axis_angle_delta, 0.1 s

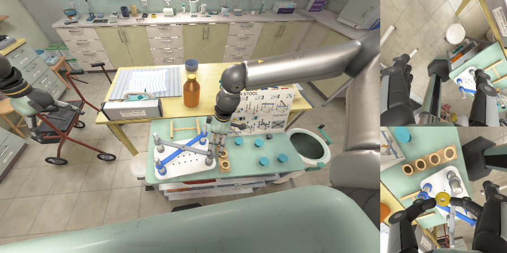R 429 -185 238, -1 0 -100, -93 37 1, 24, tips 0 -23 129, 23 82 143, 0 19 131, -23 91 138. L 517 429 365, -1 0 -100, 65 -76 -1, 126, tips 0 76 145, 23 -74 147, 0 -74 147, -23 -74 147. Base. Camera 128 -11 764, 59 -10 -80, -16 -99 0

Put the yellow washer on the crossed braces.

right position: 0.7 3.5 -0.8; rotation: 0.15 -0.01 0.99 3.0; gripper: 0.9; thumb: 0.0 0.3 -0.2; index: 0.0 0.0 0.0; middle: 0.0 -0.6 -0.3; ring: 0.0 0.1 0.0
left position: 0.0 0.0 0.0; rotation: -0.84 -0.53 -0.12 0.1
base: 0.0 0.0 0.0
